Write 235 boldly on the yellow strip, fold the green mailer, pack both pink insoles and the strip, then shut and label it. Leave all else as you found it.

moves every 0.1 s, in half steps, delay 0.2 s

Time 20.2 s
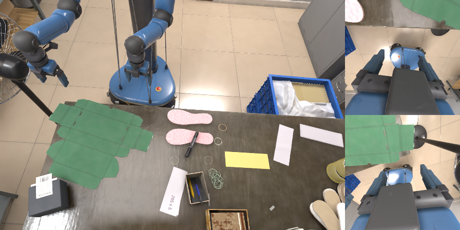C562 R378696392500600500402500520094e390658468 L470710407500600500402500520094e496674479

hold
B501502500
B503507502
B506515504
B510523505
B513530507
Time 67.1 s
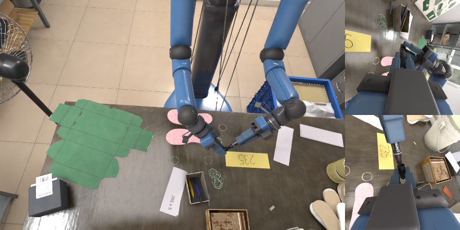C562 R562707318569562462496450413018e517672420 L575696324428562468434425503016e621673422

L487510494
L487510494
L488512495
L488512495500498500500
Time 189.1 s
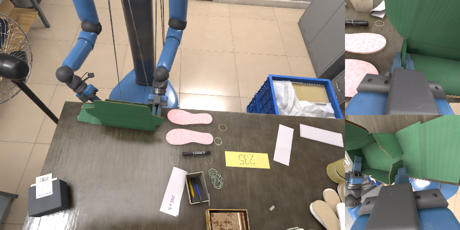C562 R422737386556580479419559508000e403691477 L490735364490547413401501512012e515689491

R534496494528484501500
R526498501523488498500
R513500503513492498500
hold
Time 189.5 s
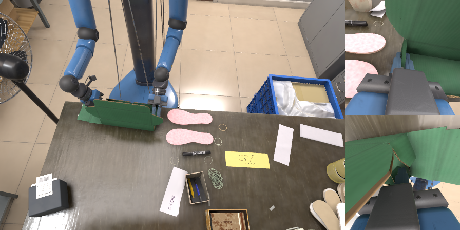C562 R429736384551586504414550509000e402689462 L489735365489548413401501513012e515689491

hold
hold
hold
hold
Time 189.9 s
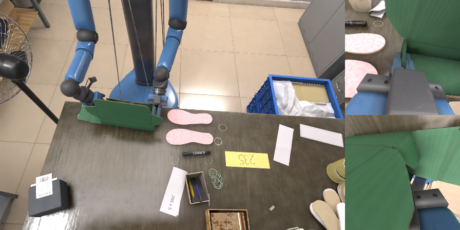C562 R430736385551585511414551509000e403688458 L489735365489547413401501513012e515689491

R504500501503500500500
R506500502506498500500
R509500502507496498500
hold
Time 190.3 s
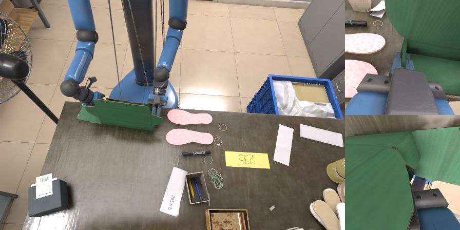C562 R431736385551585511414551509000e403688458 L489735365489547413401501513012e515689491

R494498498493504499500
R480498493480512502500
R464502496471518504500
R454502498466520500500
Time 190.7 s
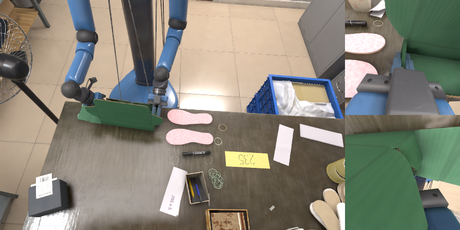C562 R431736385552585512415551509000e403688458 L489735365489548413401501513012e515689491

R450504500466520487500
R454508492470518474500
R465508470479512469500
R479506451486508473500
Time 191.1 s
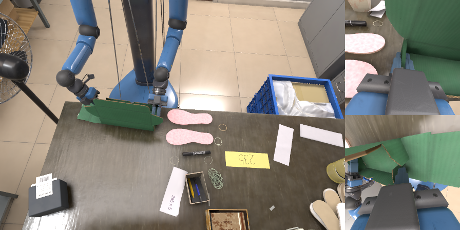C562 R422736384554583484417556508000e402691472 L489735365488547413401501514012e515689491

R493504447490508481500
R505504457489510491500
R522496480488514508500
R540492502488516524500
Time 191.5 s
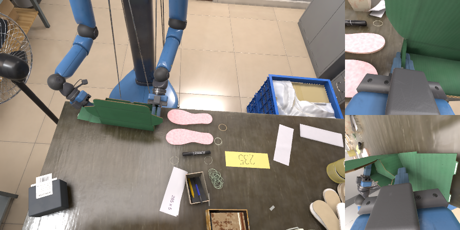C562 R417738376567567470431572506000e400690469 L489735365489548413401501513012e515689491

R547492506491510532500
R547494498496506533500
R540496484493508523500
R532498480490508512500
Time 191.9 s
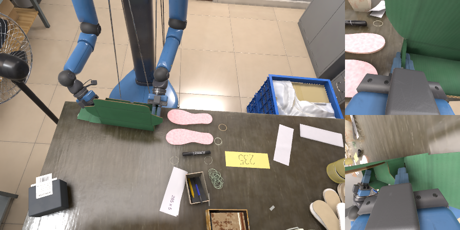C562 R424737374554573459422562507000e403691477 L489735365489547413401501513012e515689491

R519498487490504505500
hold
hold
hold
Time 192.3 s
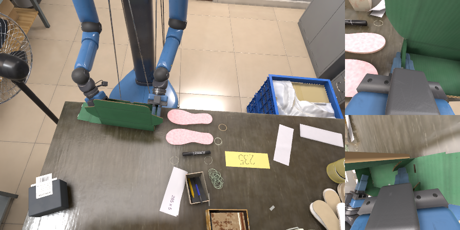C562 R431736370543576452415553508000e403691479 L489735365489548413401501513012e515689491

hold
hold
hold
R484502510507496495500
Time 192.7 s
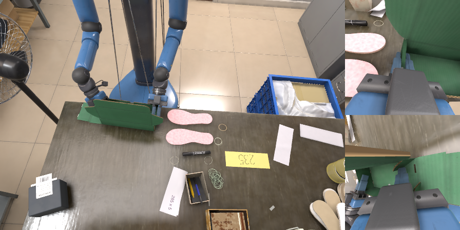C562 R431736371543576451415553508000e403691479 L489735365489548413401501513012e515689491

R466502521515492489500
R451504521512490479500
R445506521509490474500
R459506542513488482500
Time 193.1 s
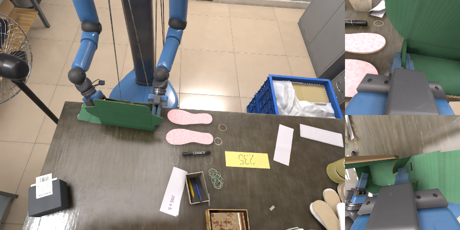C562 R427736373547577457417556508000e403691478 L489735365489548413401501513012e515689491

R484504560518486497500
R510500547522484511500
R526496525526484519500
R533494504526484522500
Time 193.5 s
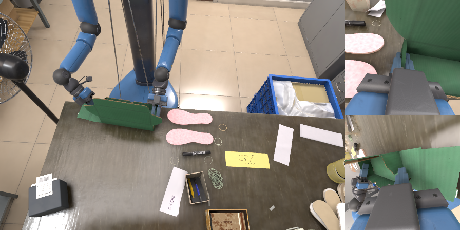C562 R419737381560574469424565507000e402691477 L488735365487547413401501516012e515689492

R535496496527484518500
R538496496530482507500
R538498501531482500500
R535500509525484498500
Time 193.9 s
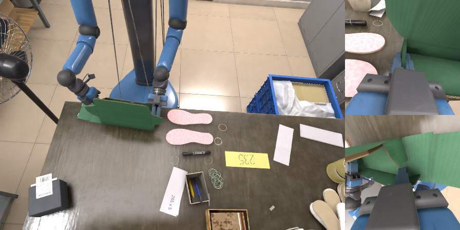C562 R425736384551585491415552509000e402690469 L489735365489548413401501513012e515689491

R528500513518488497500
R518500510513494498500
hold
R500500500500500500500
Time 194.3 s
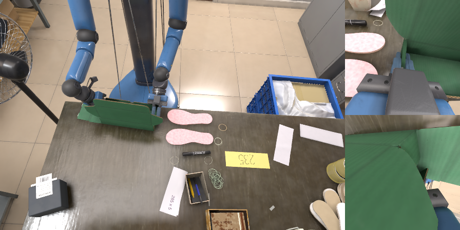C562 R432736386552585514414551508000e403688458 L489735365489548413401501513012e515689491

hold
R498500499
R487500494489506501500
R472500489479512503500
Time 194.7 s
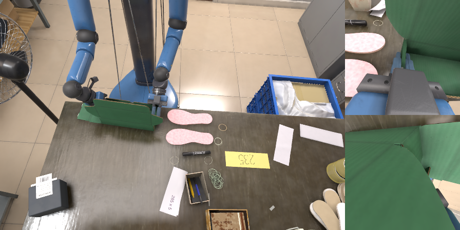C562 R433736386552584516414551509000e403688457 L489735365489548413401501513012e515689491

R458500493469518505500
R448498500461522509500
R443498520458522519500
R446496538457522529500
